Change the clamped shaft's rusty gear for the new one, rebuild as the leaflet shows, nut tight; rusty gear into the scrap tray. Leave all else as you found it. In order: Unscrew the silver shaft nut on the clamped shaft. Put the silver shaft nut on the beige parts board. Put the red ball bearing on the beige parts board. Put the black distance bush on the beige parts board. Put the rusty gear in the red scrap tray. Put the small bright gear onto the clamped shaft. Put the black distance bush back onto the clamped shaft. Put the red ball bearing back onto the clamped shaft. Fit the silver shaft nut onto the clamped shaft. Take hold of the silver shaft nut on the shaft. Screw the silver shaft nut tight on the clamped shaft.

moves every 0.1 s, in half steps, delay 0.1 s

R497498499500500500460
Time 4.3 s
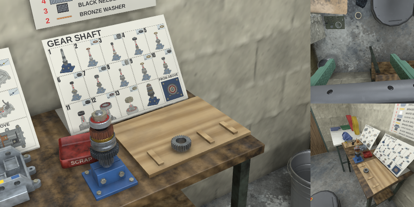C530 R626566398500600500415500448110e571481328

R483500502500510500460
R462500505500526500460
R432500509500534500500
R408500515502536499460
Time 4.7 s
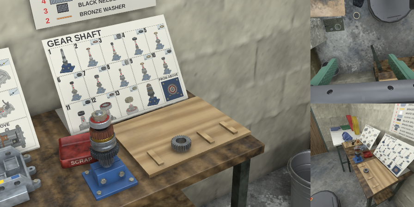C530 R621566399500600500409500460091e570481327

R394502519500536500466
R390502519500536500500
R391504520501536502500
R390504519501536502500
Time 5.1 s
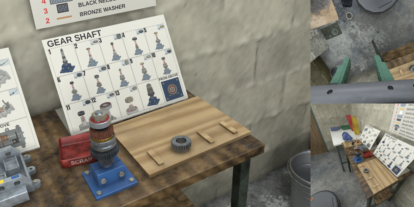C530 R597566404501600500401501487046e564480322

R391504520501536502500
R391506520501536502500
R391506520501536502500
R390506519501536502500
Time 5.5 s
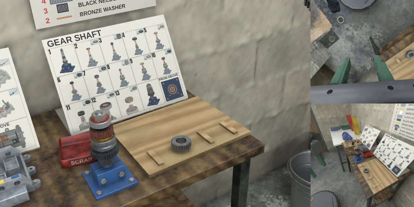C530 R573568408501600500401501515046e560480321

R390508519501536502500
R391510520499538503500
R391510520499538503500
R391510520501536502500
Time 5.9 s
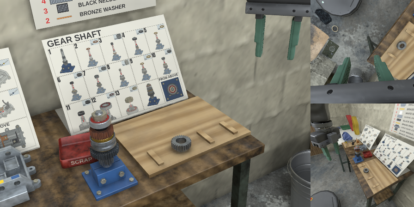C530 R549570413500600500409500542046e556480325

R392512520501536502500
R393514521501536502500
R392516522501536502500
R391516520501536502500
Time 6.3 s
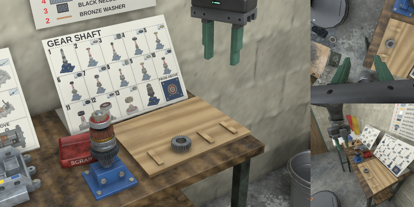C530 R525573417501600500425500566046e549482332

R392518520501536502500
R395522520501536502500
R395524520501536502500
R395526520500536500500
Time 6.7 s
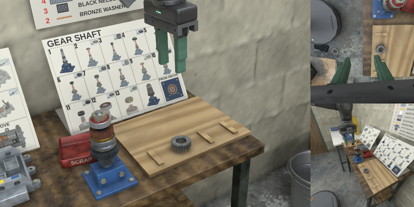C530 R501577422501600500446500584046e538486341

R397530519500536500500
R399536518501536502500
R403540518501536502500
R408546518501538502500
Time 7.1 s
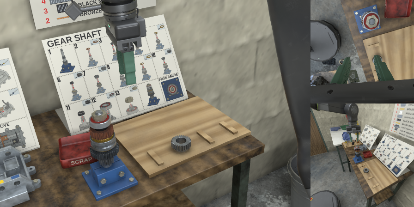C530 R478584426501600500472500596046e524494350

R422546515501538502500
R444540510501536502500
R471526505501526502500
R492510502
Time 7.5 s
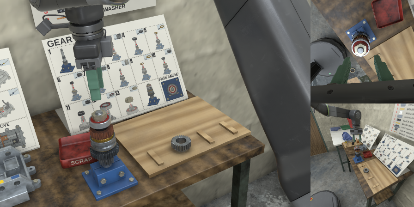C530 R462594429501600500499500600046e511504356

hold
hold
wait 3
R504496498
hold
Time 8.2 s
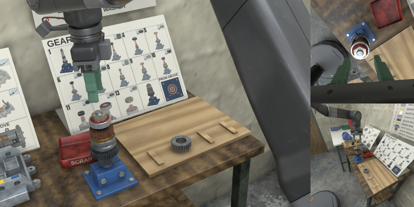C530 R461595429500600500501500600046e511505357

hold
R504502498
R503514494
R504528491
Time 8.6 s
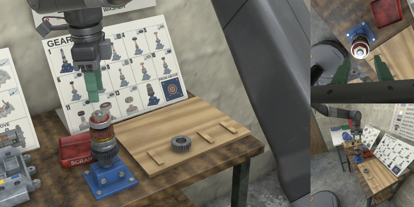C530 R462595429500600500501500600046e511505357

R502542492
R502550495
R501542497500502500500
R502526499
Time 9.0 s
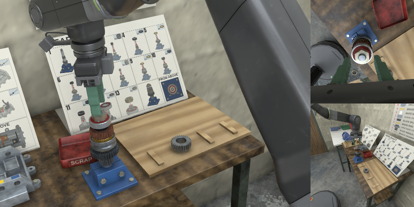C530 R462604428501600500501500600046e509506358

R504512498
hold
hold
hold
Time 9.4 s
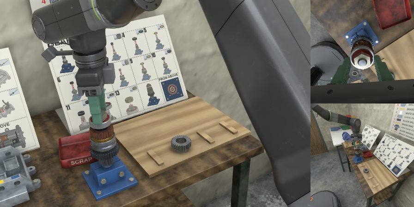C530 R462608428501600500502500600046e508507359

R502498499501500502460
R502498499501500502460
R502498499500500500460
R502498499500500500460
R502498499500500500490
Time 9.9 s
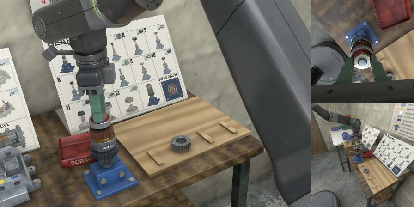C530 R462607428500600500502500600029e508507359

R502498499500500500490
R502498499500476500490
R502498499500434500500
R501498497500404500500
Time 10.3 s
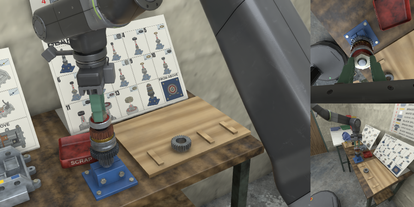C530 R462607428500600500495500600029e508507359

R501498497500394500500
R501498497499394498500
R501498497499396498500
R501498497500396500500
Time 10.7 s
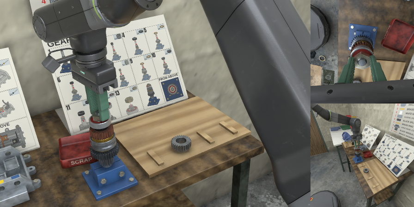C530 R462607428500600500427500568029e508507359

R503498496499396498500
R503498496499396498500
R503498496499396498500
R503498496499396498500
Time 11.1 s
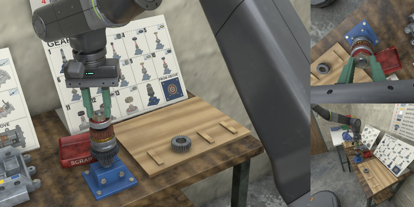C530 R462607428500600500400500495029e508507359

R504498495499396498500
R504498495499396498500
R504498495499396498500
R505498497502396499500
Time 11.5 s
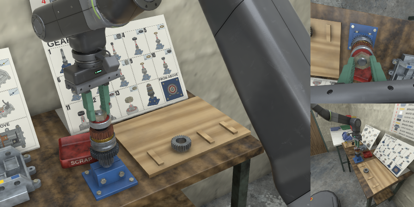C530 R461607428500600500435500424029e508507359

R505498497502396499500
R505498497501396497500
R506498499501396497500
R506498499502396499500
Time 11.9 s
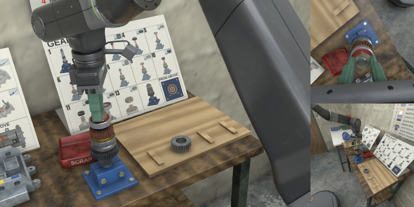C530 R461607428500600500509500400029e508507359

R506498499502396499500
R504498500502396499500
R504498500502396499500
R505498502502394499500
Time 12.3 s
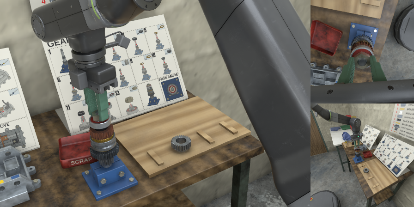C530 R461607428500600500578500438029e508507359

R505498502502396499500
R504498503502396499500
R504498503500396500500
R503498501500420500500
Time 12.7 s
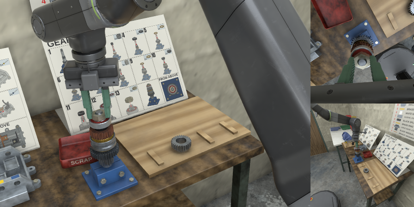C530 R462607427500600500599500514029e508507359

R503498501502462499500
hold
hold
R501498502501500502513
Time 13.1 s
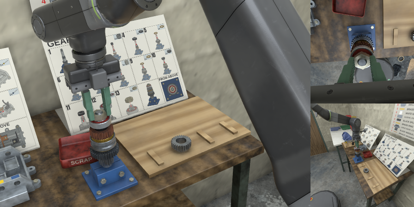C530 R462607428500600500587500549029e508507359

hold
R501498502502502499500
hold
R504498498500508500500
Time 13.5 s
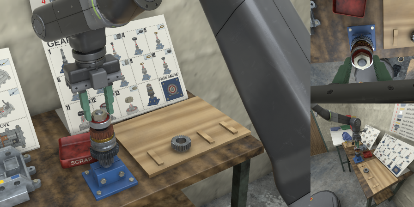C530 R462607428500600500587500549042e508507359

R504498498501544502500
R502498499501584502500
R502498499500602500500
R502500499500604500500
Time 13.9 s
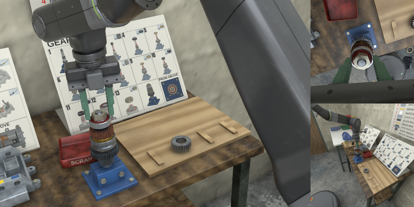C530 R462607428500600500599500517042e508507359

R502500499500604500500
R501498497500604500500
R502498499500604500500
R502498499500604500500
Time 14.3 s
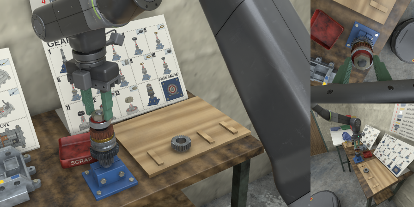C530 R462607428500600500580500440042e508507359

R502498499500604500500
R501498497500604500500
R502498499500604500500
R502498499500604500500
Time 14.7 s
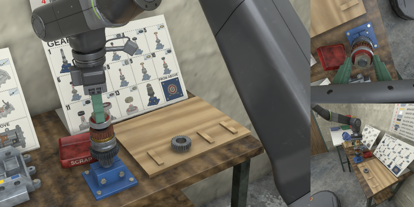C530 R462607428500600500512500401042e508507359

R502500499500604500500
R502500499500604500500
R502498499500604500500
R504498498503604501500
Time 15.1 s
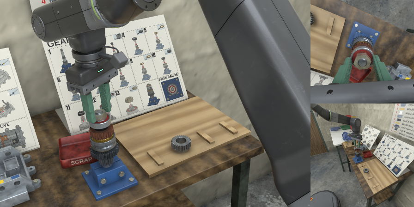C530 R462607428500600500437500422042e508508359

R504498498503604501500
R501498497500604500500
R500498500498604501500
R502498499500604500500
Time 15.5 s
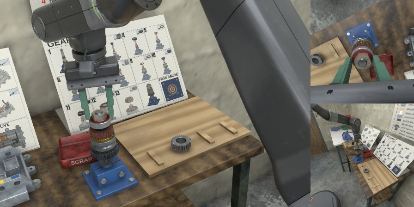C530 R462607428500600500400500492042e508507359

R504498498500604500500
R501498497501604502500
R502498499501604502500
R502498499500604500500
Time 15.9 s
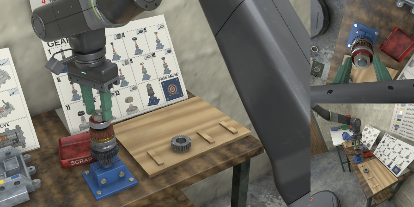C530 R462607428500600500425500566042e508507359

R502500499500604500500
R502500499500596500500
R502498499500558500500
R502498499500520500500
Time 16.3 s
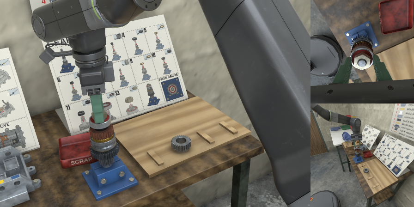C530 R462607428500600500493500600042e508507359

hold
hold
R502498499500498500460
R502498499500500500460
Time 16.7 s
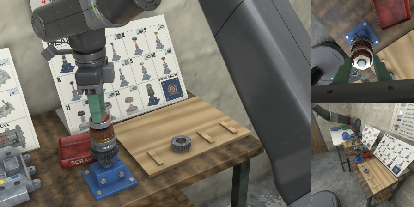C530 R462607428500600500502500600042e508507359

R504498498501500502460
hold
hold
R500498500502500499490
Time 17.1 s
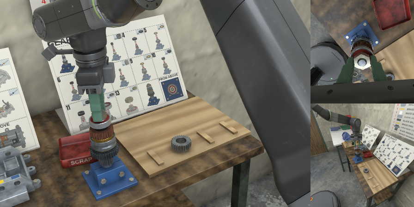C530 R462607428500600500502500600029e508507359

R502498499500492500490
R502498499500456500490
R502498499502416499500
R502498499500398500500
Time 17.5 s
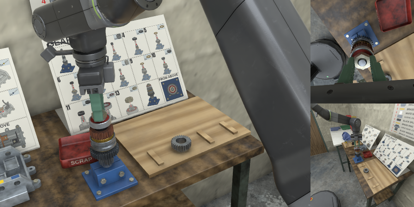C530 R462607428500600500478500598029e508507359

R502498499500396500500
R501498497500396500500
R501498497500396500500
R501498497500396500500
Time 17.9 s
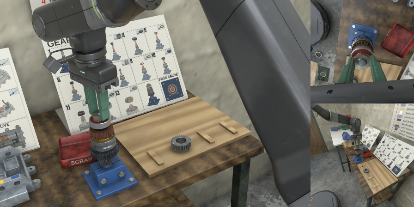C530 R462607428500600500420500560029e508507359

R501498497500396500500
R503498496500396500500
R503498496500396500500
R503498496500396500500
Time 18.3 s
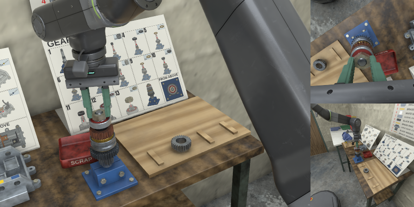C530 R462607428500600500401500484029e508507359

R504498498500396500500
R504498498500396500500
R504498498500396500500
R504498498500396500500
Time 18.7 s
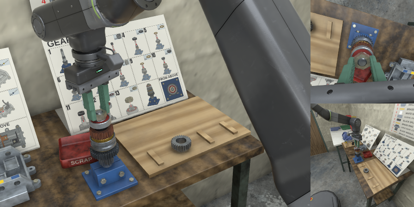C530 R462607428500600500443500418029e508507359

R504498498500396500500
R504498498500396500500
R504498498500396500500
R504498498500396500500
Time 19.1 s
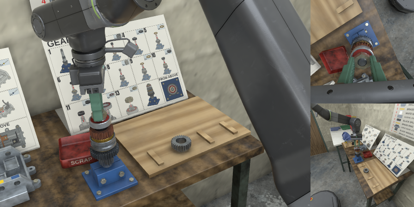C530 R462607428500600500520500402029e508507359

R504498498500396500500
R504498498500396500500
R504498500500396500500
R503498501500396500500
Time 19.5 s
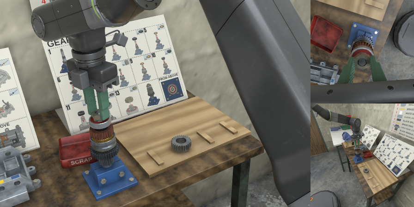C530 R462607428500600500584500446029e508507359

R503498501500396500500
R503498501500396500500
R503498501500404500500
R502498499500440500500
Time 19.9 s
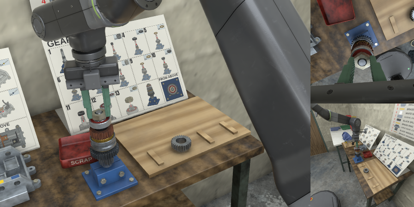C530 R462607428500600500597500523029e508507359

hold
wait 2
R502498499500500500513
hold
hold
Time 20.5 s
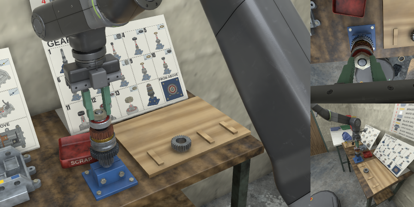C530 R462607428500600500588500548029e508507359

hold
hold
hold
R502500499500524500500
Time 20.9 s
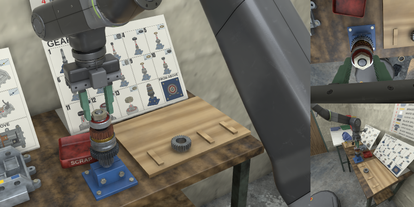C530 R462607428500600500588500548042e508507359

R502500499500566500500
R502498499500594500500
R502498499500602500500
R502498499502604499500
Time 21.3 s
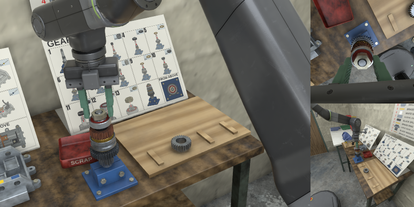C530 R462607428500600500600500497042e508507359

R502498499502604499500
R502498499500604500500
R502498499501604502500
R502498499501604502500
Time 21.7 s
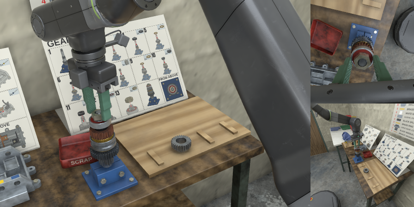C530 R462607428500600500567500425042e508507359

R503498496500604500500
R504498498500604500500
R502500499500604500500
R502498499500604500500
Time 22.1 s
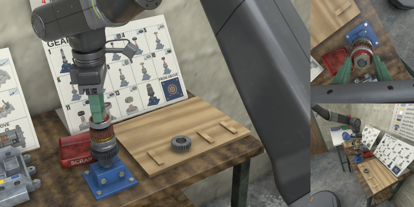C530 R462607428500600500492500400042e508507359

R502498499500604500500
R502498499500604500500
R502500499501604502500
R502498499501604502500
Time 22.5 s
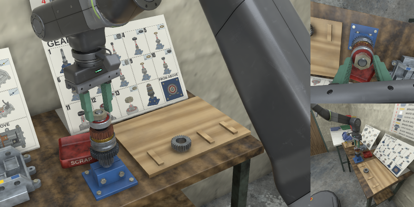C530 R462607428500600500423500436042e508507359

R502498499500604500500
R502498499500604500500
R501498497500604500500
R501498497501604502500
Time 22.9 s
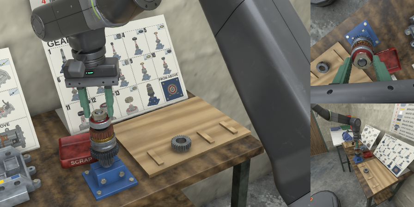C530 R462607428500600500401500512042e508507359

R502500499501604502500
R504498498500604500500
R502498499500604500500
R502498499500604500500
